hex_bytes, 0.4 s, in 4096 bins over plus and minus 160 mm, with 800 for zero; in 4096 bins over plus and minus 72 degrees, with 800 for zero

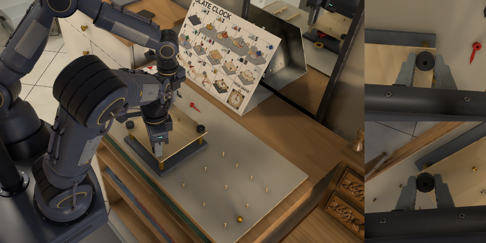R -66 791 667, 0 100 0, -26 0 96, 25. L -39 814 898, 0 100 0, 77 0 64, 27. Base. Camera 914, 1 71 70, 100 -1 0

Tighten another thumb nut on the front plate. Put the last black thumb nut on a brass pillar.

7FA8038118018047FDFFC800800800800800800FF8800800800
